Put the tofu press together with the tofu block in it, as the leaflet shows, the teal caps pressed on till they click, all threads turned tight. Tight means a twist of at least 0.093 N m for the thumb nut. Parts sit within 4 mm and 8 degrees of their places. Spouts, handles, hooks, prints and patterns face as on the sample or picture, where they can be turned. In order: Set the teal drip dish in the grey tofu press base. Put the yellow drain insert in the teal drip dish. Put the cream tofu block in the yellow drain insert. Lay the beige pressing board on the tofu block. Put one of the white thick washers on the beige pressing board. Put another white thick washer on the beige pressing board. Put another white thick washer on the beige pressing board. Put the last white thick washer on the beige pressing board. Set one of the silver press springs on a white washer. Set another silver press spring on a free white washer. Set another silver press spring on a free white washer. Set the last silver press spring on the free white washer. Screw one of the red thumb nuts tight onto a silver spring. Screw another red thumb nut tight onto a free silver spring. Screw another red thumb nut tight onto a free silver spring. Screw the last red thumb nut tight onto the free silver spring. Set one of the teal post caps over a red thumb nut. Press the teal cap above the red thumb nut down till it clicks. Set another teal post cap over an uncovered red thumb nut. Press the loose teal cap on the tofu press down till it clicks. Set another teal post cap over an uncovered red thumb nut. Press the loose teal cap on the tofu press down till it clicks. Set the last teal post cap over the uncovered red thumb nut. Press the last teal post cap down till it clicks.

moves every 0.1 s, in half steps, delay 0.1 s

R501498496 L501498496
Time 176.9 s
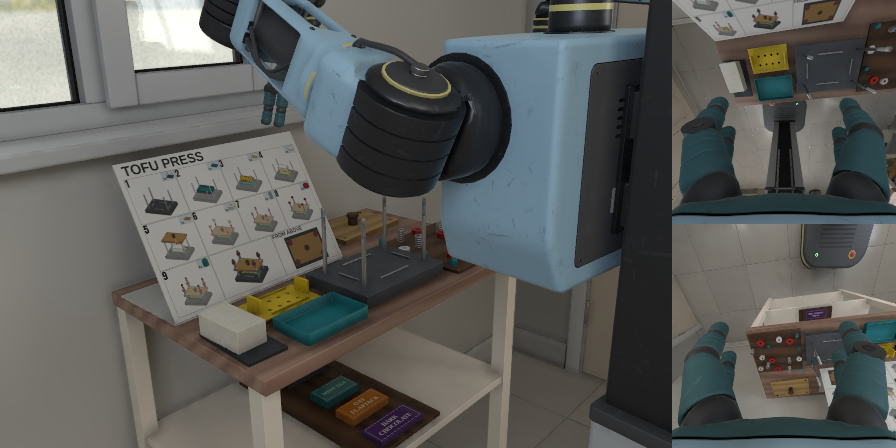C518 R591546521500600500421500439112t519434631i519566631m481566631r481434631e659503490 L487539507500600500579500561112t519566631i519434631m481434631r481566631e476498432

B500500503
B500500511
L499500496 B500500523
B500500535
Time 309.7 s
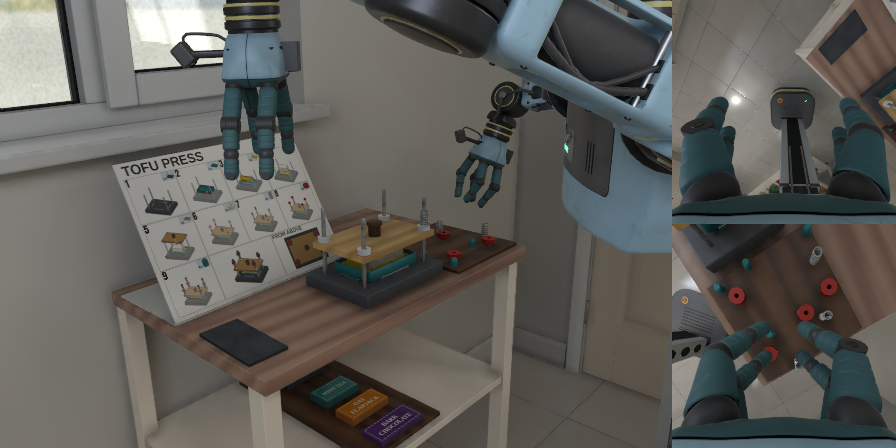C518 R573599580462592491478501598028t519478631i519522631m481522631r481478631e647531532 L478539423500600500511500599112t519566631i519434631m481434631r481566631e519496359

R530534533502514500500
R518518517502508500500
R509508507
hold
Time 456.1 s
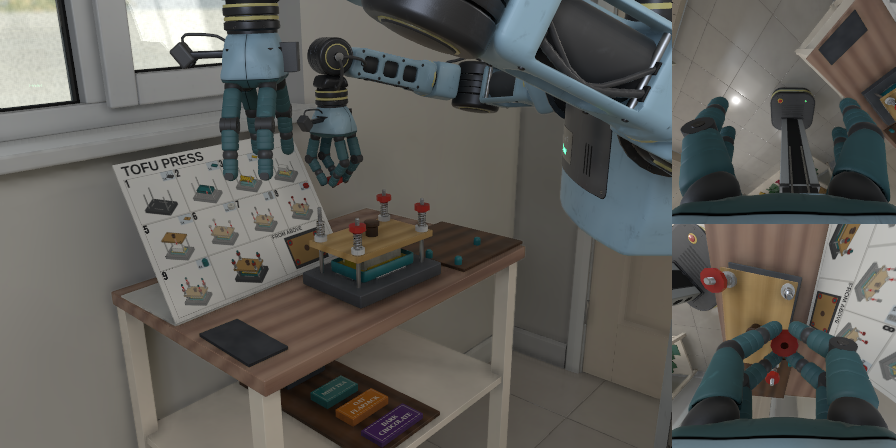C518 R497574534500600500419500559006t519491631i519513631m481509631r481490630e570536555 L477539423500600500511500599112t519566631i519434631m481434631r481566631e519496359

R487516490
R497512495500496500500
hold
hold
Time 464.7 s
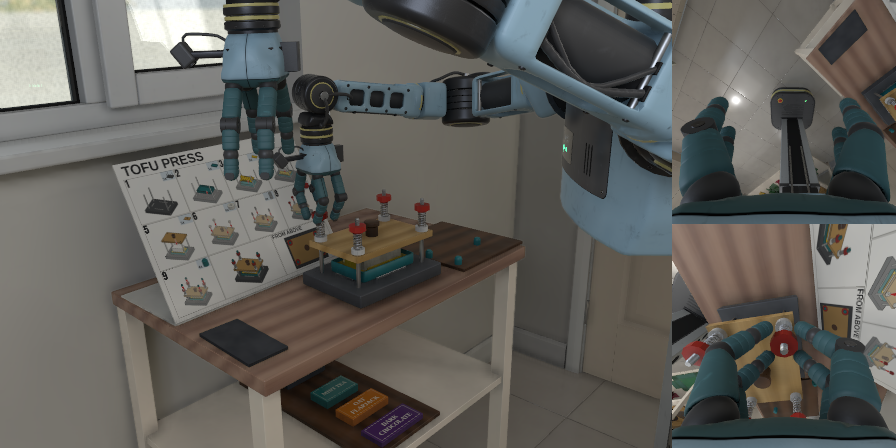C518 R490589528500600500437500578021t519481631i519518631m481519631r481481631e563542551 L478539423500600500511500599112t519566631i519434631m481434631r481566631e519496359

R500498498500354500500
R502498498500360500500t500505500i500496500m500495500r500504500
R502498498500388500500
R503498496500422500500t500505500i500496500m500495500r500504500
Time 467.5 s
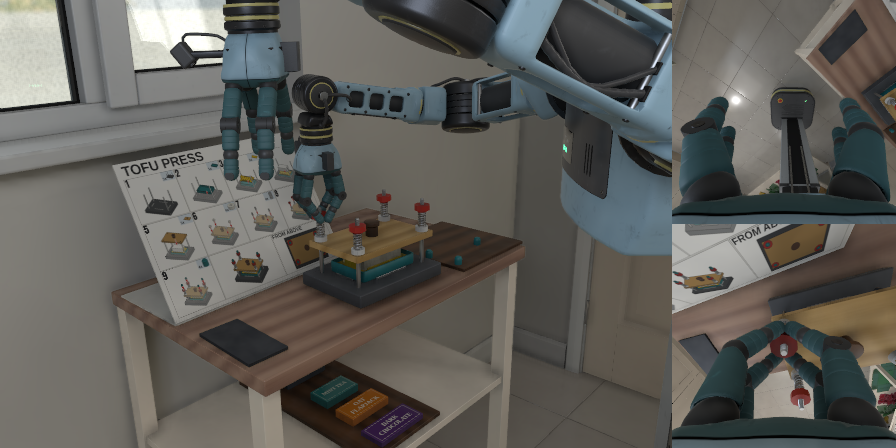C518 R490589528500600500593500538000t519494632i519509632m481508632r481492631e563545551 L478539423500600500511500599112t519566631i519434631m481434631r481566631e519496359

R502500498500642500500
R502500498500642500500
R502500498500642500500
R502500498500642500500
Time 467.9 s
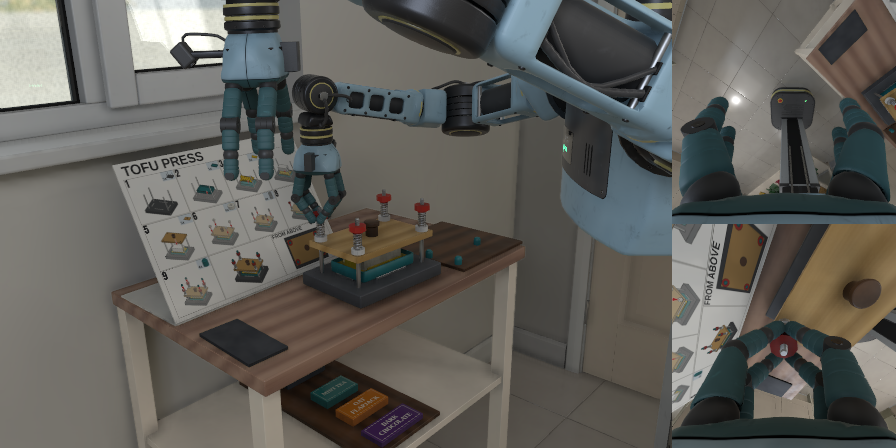C518 R490589528500600500592500461000t519494632i519509632m481508632r481492631e563546550 L478539423500600500511500599112t519566631i519434631m481434631r481566631e519496359

R502500498500642500500
R502500498500640500500
R502500498500640500500
R502500498500642500500e496520489
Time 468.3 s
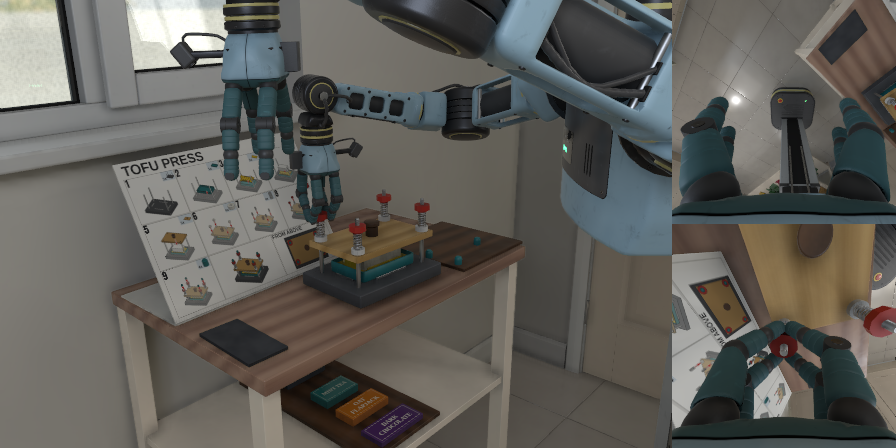C518 R490589528500600500537500407000t519494632i519509632m481508632r481492631e563548549 L478539423500600500511500599112t519566631i519434631m481434631r481566631e519496359

R502500498500642500500
R502500498500642500500
R502500498500618500500t499504498i500495498m500494497r500504498
R502500498500576500500t499497499i500501499m500501498r500498499
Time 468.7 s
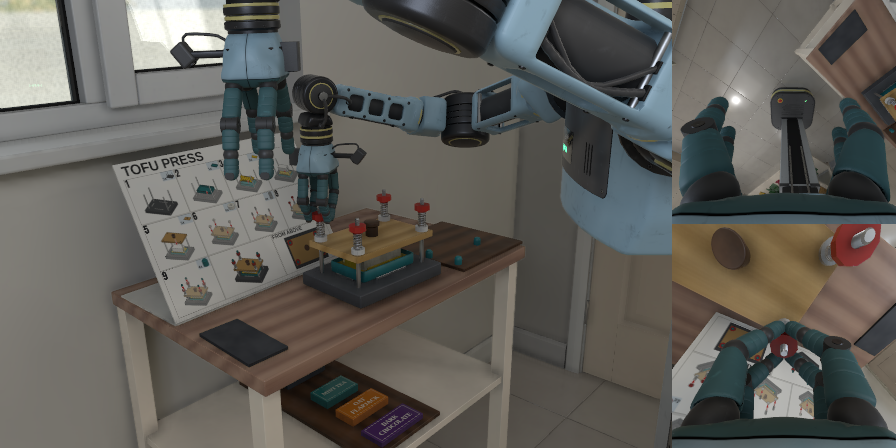C518 R490589528500600500460500408000t519494632i519509632m481508632r481492631e562551548 L478539423500600500511500599112t519566631i519434631m481434631r481566631e519496359

Rt499490499i500508499m500508499r500492499
Rt500488500i500510500m500510500r500490500
R502498498500504500500t500489500i500510500m500510500r500490500
Rt500494500i500506500
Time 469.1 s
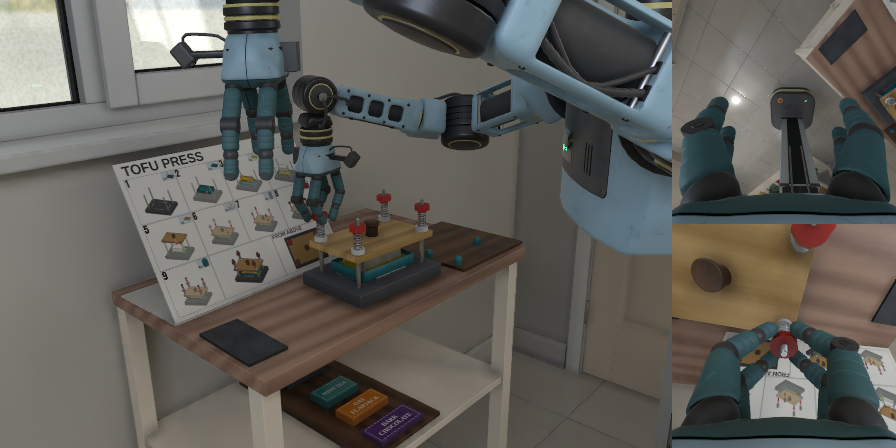C518 R490589528500600500440500420016t519484631i519516631m481515631r481484631e562552548 L478539423500600500511500599112t519566631i519434631m481434631r481566631e519496359

Rt500499500i500502500m500503500r500498500
R502498498
R502498498500476500500m500499500
R502498498500436500500
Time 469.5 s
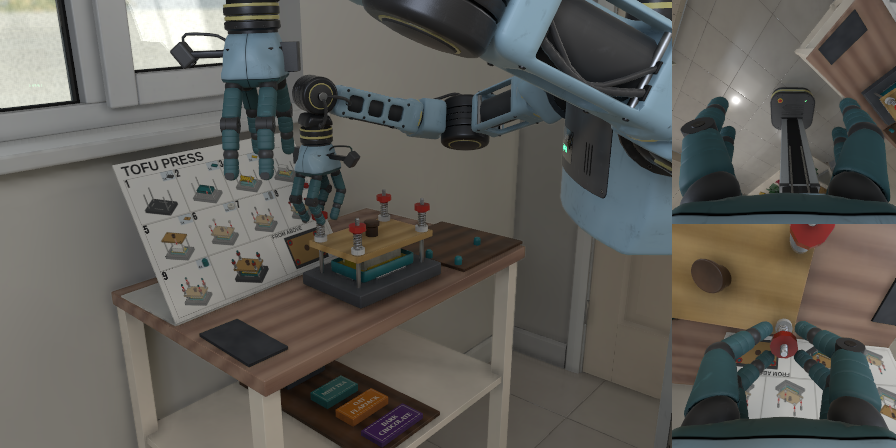C518 R490589528500600500440500420022t519481631i519519631m481519631r481481631e562552548 L478539423500600500511500599112t519566631i519434631m481434631r481566631e519496359

R502498498500396500500
R502498498500374500500
R502498498500364500500
R502498498500362500500
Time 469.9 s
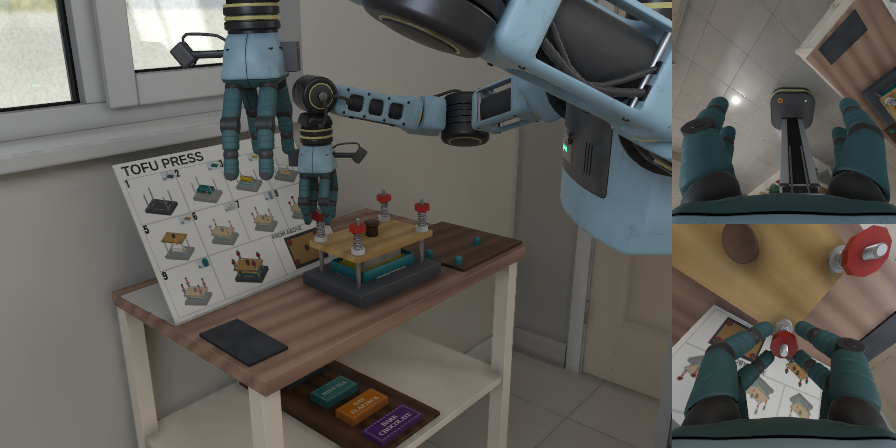C518 R490589528500600500490500401022t519481631i519519631m481518631r481481631e562550548 L478539423500600500511500599112t519566631i519434631m481434631r481566631e519496359

R502498498500360500500
R502498498500360500500
R502498498500362502500
R502498498500362502500
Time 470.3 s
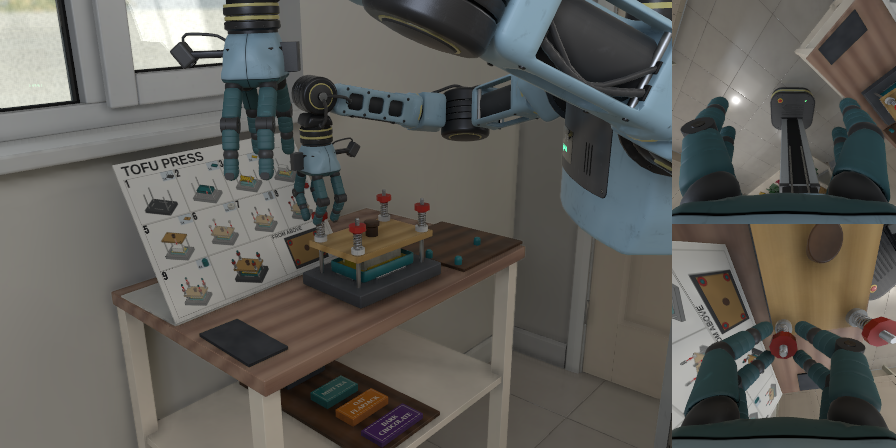C518 R490589528500600500563500422022t519481631i519519631m481518631r481481631e563548549 L478539423500600500511500599112t519566631i519434631m481434631r481566631e519496359

R502498498500362500500
R502498498500360500500
R502498498500360500500
R502498498500360502500
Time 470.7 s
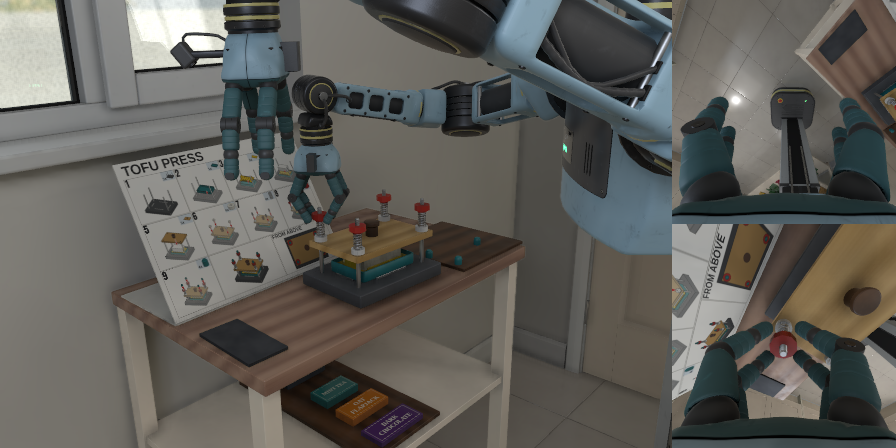C518 R490589528500600500599500488022t519481631i519519631m481518631r481481631e563546550 L478539423500600500511500599112t519566631i519434631m481434631r481566631e519496359

R502498498500360502500
R502498498500362502500
R502498498502362500500
R502498498502362500500
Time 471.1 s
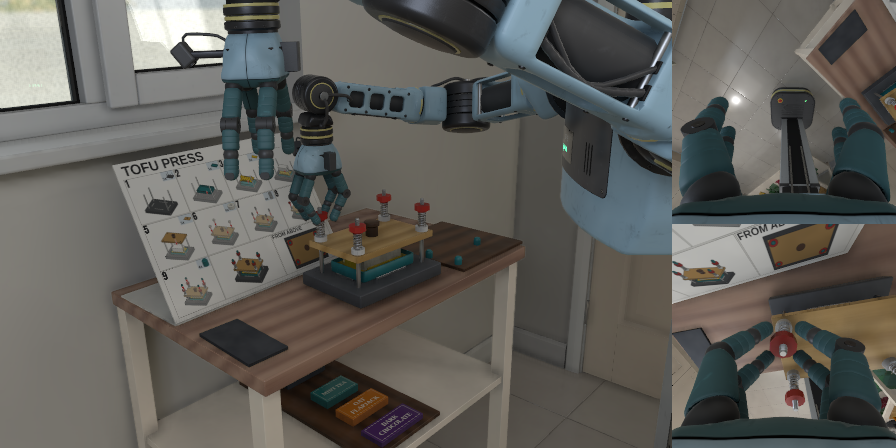C518 R490589528500600500579500561022t519481631i519519631m481518631r481481631e563545551 L478539423500600500511500599112t519566631i519434631m481434631r481566631e519496359

R500498498500360500500
R502498498500360500500
R502498498500360500500
R502498498500360500500
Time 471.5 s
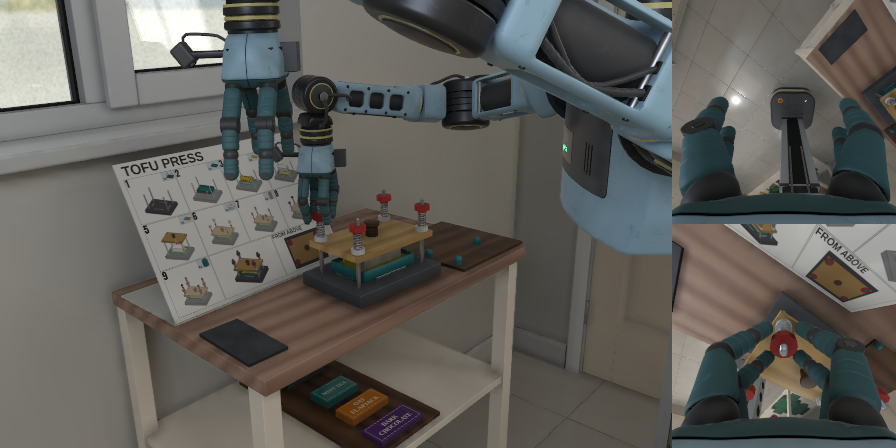C518 R490589528500600500514500599022t519481631i519519631m481518631r481481631e563544551 L478539423500600500511500599112t519566631i519434631m481434631r481566631e519496359

R502498498500360500500
R502498498500362500500
R502498498500362500500
R502500498500362500500
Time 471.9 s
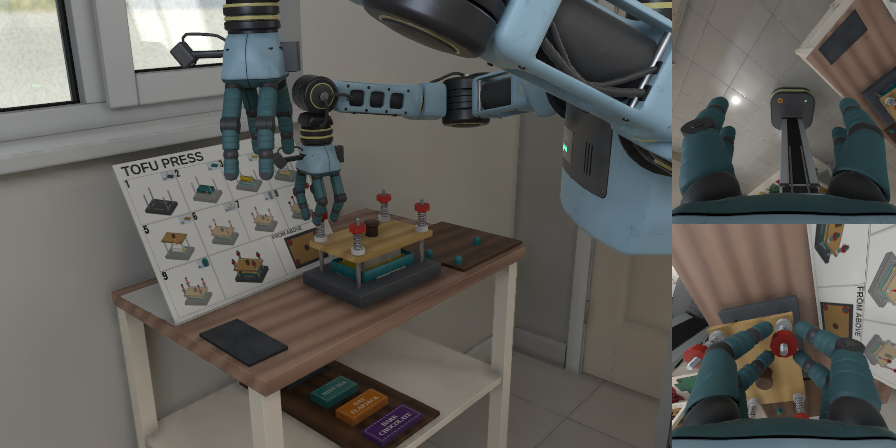C518 R490589528500600500440500580022t519481631i519519631m481518631r481481631e563543551 L478539423500600500511500599112t519566631i519434631m481434631r481566631e519496359

R502498498500360500500
R500498498500360500500
R502498498500378500500t500505500i500495500m500495500r500504500
R502498498500408500500
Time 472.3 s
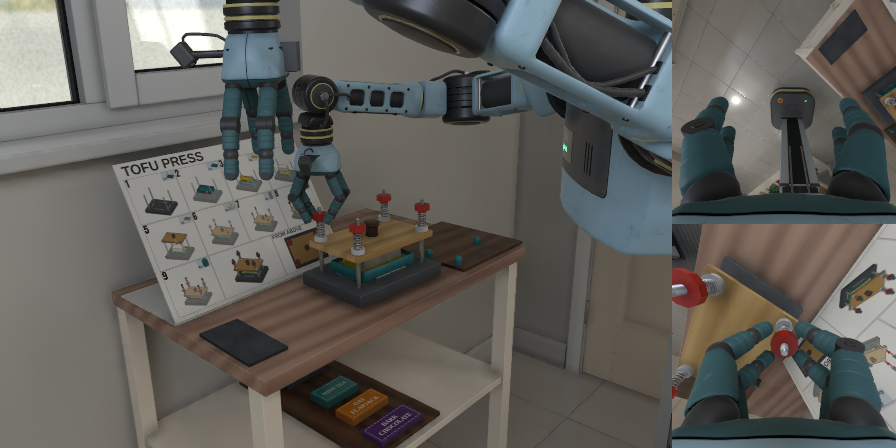C518 R490589528500600500401500516021t519481631i519519631m481518631r481481631e563542552 L478539423500600500511500599112t519566631i519434631m481434631r481566631e519496359

R502498498500444500500t500505500i500495500m500495500r500504500
R502498498500472500500t500505500i500495500m500495500r500504500
Rt500505500i500495500m500495500r500504500
Rt500505500i500494500m500495500r500504500
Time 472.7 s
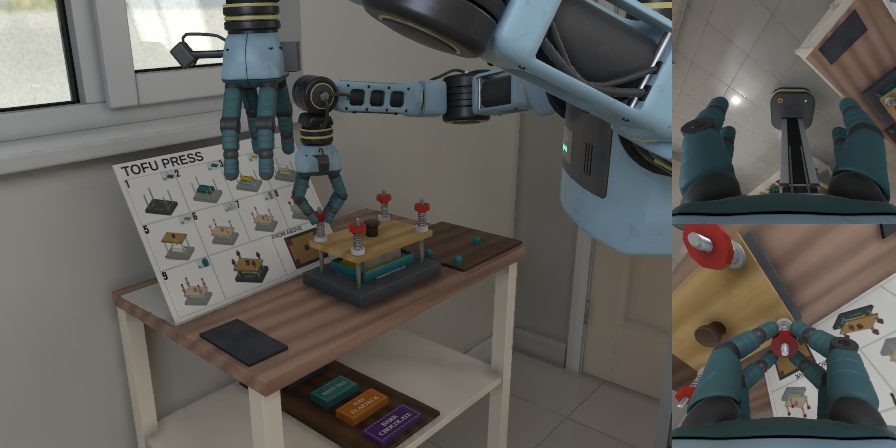C518 R490589528500600500401500483009t519488631i519513631m481512631r481486631e563541552 L478539423500600500511500599112t519566631i519434631m481434631r481566631e519496359

Rt500505500i500494500m500494500r500504501
Rt500506499i500493499m500494499r500504500
R502498498500508500500t500506499i500493499m500494499r500505500
R502500498500544500500r500506500
